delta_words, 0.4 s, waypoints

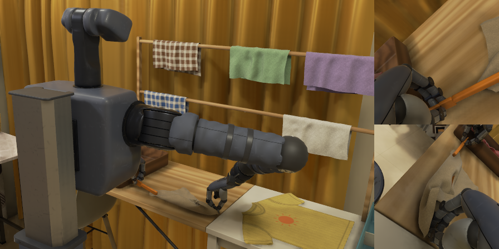R 129 660 1187, 0 100 0, -85 0 53, 0, tips 16 44 122, 23 57 125, 6 53 124, -10 43 56, -22 42 51. L -183 647 1376, 0 100 0, -60 0 -80, 1, tips 15 -40 124, 23 -56 125, 6 -56 125, -10 -43 56, -22 -42 51. Base. Camera 680, 1 28 96, 100 -4 0

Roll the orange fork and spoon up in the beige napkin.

R right 0 tipaway 0t501510496i499494498m500496498r500500500l500500500 L left 3 near 4 ccw 1 close 1t501489496i499506498m499505498r500500500l500500500 B500500500
